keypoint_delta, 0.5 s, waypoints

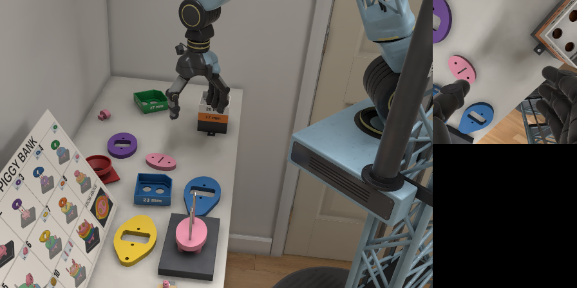R -10 719 1240, 0 100 0, 85 -1 53, 107, tips 0 -67 176, 30 64 178, 0 64 178, -30 64 178. Camera 866, 4 56 83, 100 -7 0

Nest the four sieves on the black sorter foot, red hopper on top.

R439521370559499445443500554t500500500i500500500m500500500r500500500
